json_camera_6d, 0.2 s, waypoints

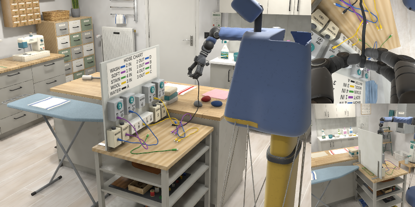R 258 -190 2793, -47 88 8, 40 29 -87, 6, tips 0 -16 158, 15 11 161, -15 14 160. Base. Camera 1134, -2 -95 -32
{"arm": {"position": [0.258, -0.190, 2.793], "rotation": [0.790, 0.374, 0.486, 0.397, 0.291, -0.870], "gripper": 0.006, "thumb": [0.000, -0.016, 0.158], "index": [0.015, 0.011, 0.161], "middle": [-0.015, 0.014, 0.160]}, "base": [0.000, 0.000, 0.000]}

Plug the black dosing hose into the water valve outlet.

{"arm": {"position": [0.255, -0.241, 2.771], "rotation": [0.781, 0.361, 0.510, 0.433, 0.277, -0.858], "gripper": 0.000, "thumb": [0.000, -0.007, 0.153], "index": [0.015, 0.001, 0.156], "middle": [-0.015, 0.006, 0.156]}, "base": [0.000, 0.000, 0.000]}
